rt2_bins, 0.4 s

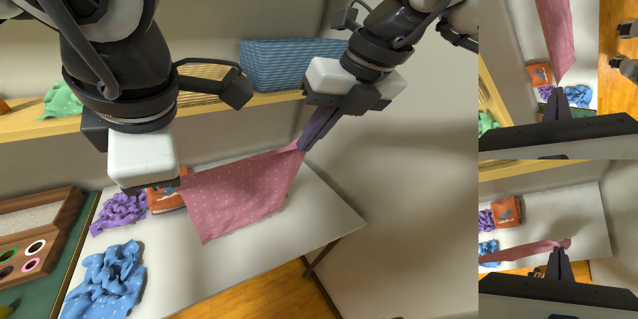R 411 -221 1174, 31 7 -95, -13 -98 -11, 2. L 369 71 1170, 37 18 -91, -91 -13 -39, 2. Base. Head -12 40. Camera 153 -17 1377, 75 -16 -64, -21 -98 0

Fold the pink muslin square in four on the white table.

0 127 128 125 147 137 78 253 128 128 125 127 131 129 247 128 128 128 128 128
